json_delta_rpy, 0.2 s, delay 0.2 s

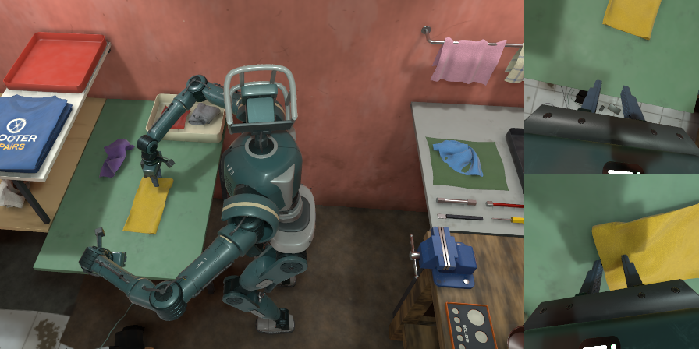R 475 -154 813, 0 4 -100, 3 100 4, 35. L 509 247 891, 1 -46 -89, -100 -1 -1, 36. Base. Camera -60 918 2274, 6 -61 -79, -100 -8 -1

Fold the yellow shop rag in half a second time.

{"right": {"position": {"x": 0.2, "y": 2.4, "z": 0.0}, "rotation": {"roll": 0.3, "pitch": 0.0, "yaw": 0.0}, "grip": 0.22}}
